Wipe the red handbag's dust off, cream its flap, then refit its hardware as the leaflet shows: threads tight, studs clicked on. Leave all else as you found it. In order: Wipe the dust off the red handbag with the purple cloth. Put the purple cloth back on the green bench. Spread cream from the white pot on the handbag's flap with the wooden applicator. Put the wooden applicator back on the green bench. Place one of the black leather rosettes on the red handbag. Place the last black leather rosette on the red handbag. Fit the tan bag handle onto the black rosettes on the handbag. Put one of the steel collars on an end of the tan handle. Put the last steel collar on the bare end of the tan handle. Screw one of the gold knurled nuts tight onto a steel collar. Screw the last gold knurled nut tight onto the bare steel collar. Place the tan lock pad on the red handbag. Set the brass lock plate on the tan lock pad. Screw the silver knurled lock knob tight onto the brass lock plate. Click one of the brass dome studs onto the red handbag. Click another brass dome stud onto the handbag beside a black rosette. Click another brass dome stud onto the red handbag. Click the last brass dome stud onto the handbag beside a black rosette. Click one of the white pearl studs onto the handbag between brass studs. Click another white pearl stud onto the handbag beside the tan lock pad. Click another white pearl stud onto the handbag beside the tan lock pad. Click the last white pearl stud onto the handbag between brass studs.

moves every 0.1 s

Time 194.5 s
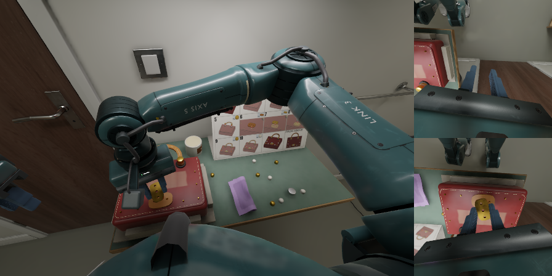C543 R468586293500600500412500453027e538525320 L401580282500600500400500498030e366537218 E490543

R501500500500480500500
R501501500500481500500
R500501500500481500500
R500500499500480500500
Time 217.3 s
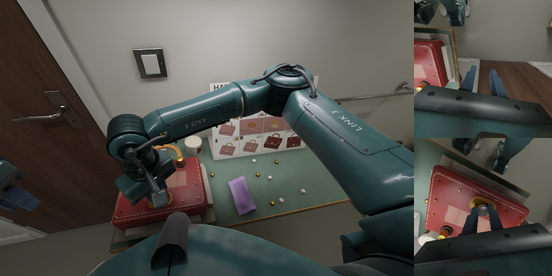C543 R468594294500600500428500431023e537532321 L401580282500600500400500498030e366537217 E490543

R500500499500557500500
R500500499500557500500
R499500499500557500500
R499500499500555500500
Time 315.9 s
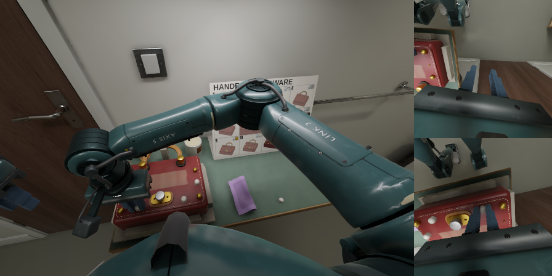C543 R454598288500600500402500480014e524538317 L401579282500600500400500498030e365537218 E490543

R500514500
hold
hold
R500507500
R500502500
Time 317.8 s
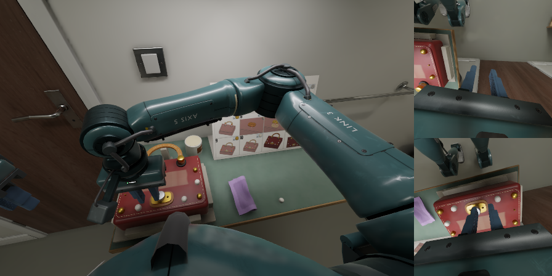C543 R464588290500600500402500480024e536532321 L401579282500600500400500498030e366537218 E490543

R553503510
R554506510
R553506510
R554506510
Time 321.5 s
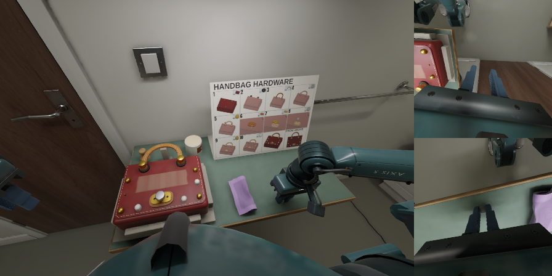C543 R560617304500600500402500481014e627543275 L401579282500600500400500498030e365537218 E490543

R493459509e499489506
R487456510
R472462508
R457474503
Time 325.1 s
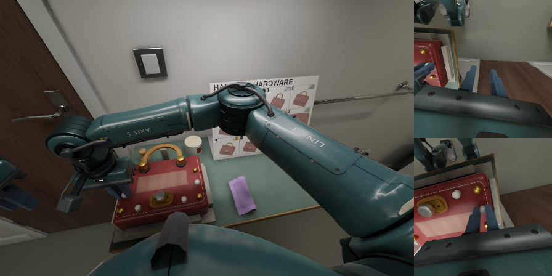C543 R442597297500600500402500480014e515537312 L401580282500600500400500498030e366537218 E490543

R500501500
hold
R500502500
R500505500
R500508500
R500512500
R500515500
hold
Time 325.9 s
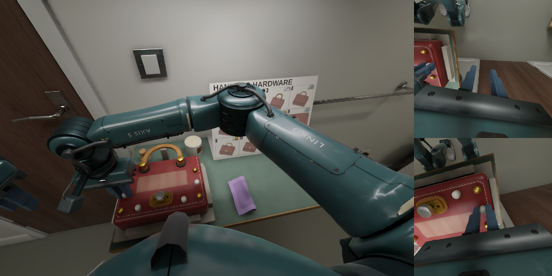C543 R441598297500600500402500481014e515538312 L401580282500600500400500498030e365537218 E490543

hold
hold
R500507500
R500502500
R500500500500500500500
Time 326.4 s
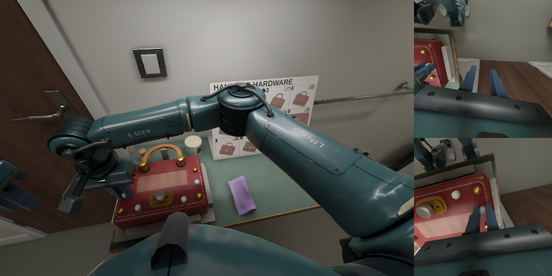C543 R442598297500600500402500480014e515538312 L401580282500600500400500498030e365537218 E490543

R500498500
hold
hold
R500498500500500500510
R500498500500500500509
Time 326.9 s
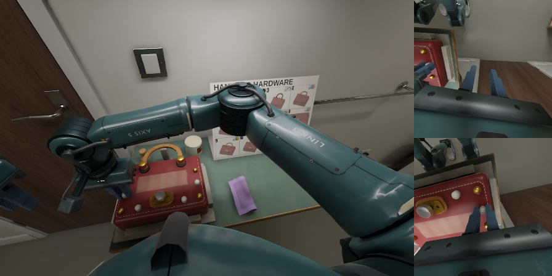C543 R442598297500600500402500480017e516538312 L401580282500600500400500498030e366537218 E490543

hold
hold
R503495501
R509485502
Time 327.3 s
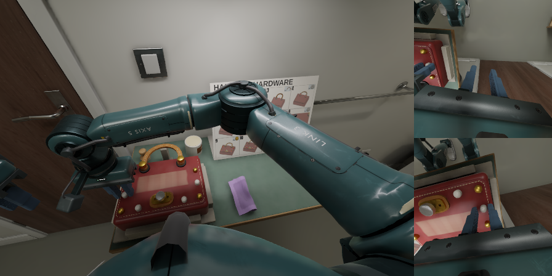C543 R443596297500600500402500480023e516537312 L401580282500600500400500498030e366537218 E490543

R521480505
R537483508500499500500
R547488510500497500537
R552492511
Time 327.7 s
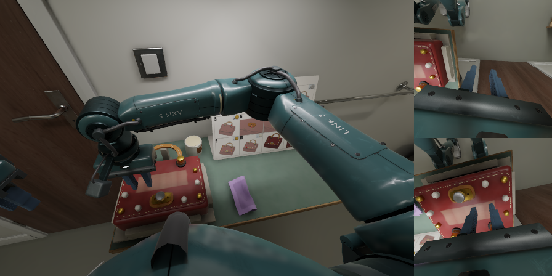C543 R456590300499600501402500479026e529533318 L401580282500600500400500498030e366537217 E490543

R551494511499497499500
R551495512499497499500
R551495512
R553494511500498500500
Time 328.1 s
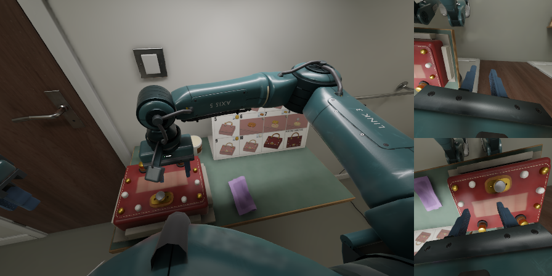C543 R477587305500600500403500475060e551532323 L401580282500600500400500498030e366537217 E490543

R552494511500497500500
R551495511500497499500
R551495511500497499500
R552494511
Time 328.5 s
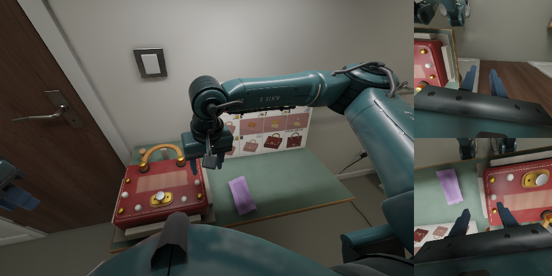C543 R499585310499600500404500471060e574532321 L401580282500600500400500498030e366537217 E490543

R551494512499498499500
R551494512499497499500
R551495511500497499500
R551495511500498500500
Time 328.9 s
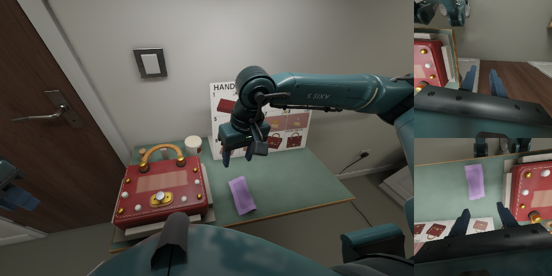C543 R523582316500600500406500467060e596533312 L401580282500600500400500498030e366537217 E490543

R551494511500498500500
R550494511500498499500e539500466
R543495510500498499500
R532496507
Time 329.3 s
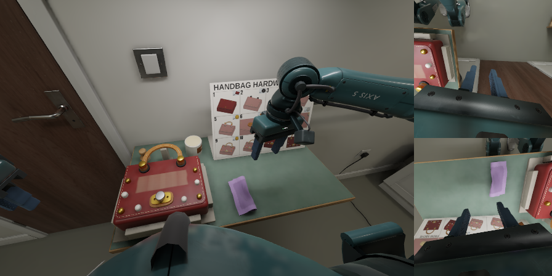C543 R542580320500600500406500465060e613533298 L401580282500600500400500498030e366537218 E490543

R519498504500499499500
hold
R501500501
R500500500500500500500
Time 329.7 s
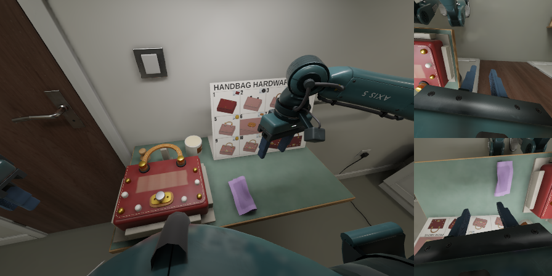C543 R546579321500600500407500464060e616534294 L401580282500600500400500498030e366537218 E490543

hold
hold
hold
hold
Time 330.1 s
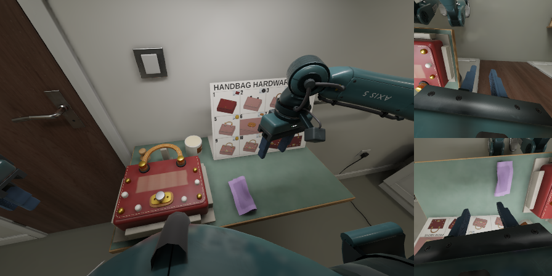C543 R546579321500600500407500464060e616534294 L401580282500600500400500498030e366537218 E490543

hold
hold
hold
hold
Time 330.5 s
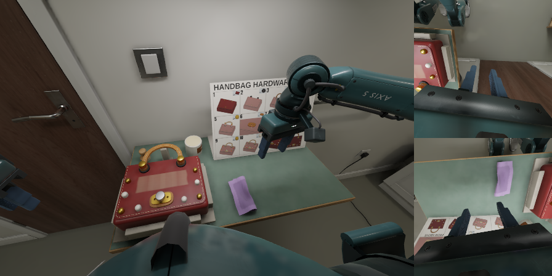C543 R546579321500600500407500464060e616534294 L401580282500600500400500498030e366537218 E490543

done
